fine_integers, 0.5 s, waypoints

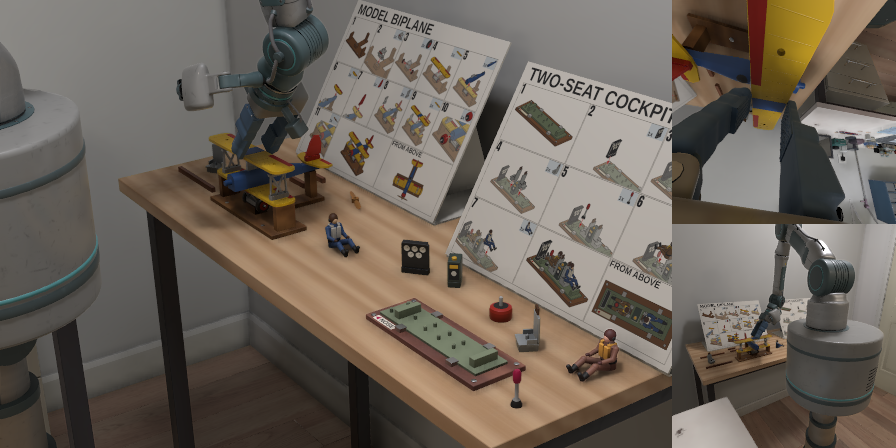R 478 -53 130, 7 61 -79, -96 26 11, 41. Base. Camera -704 -1334 726, 68 62 -39, 66 -75 -4
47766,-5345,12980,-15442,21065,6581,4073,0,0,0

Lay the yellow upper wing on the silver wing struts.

48149,-5493,12257,-15436,21055,6548,3697,19,-3,1
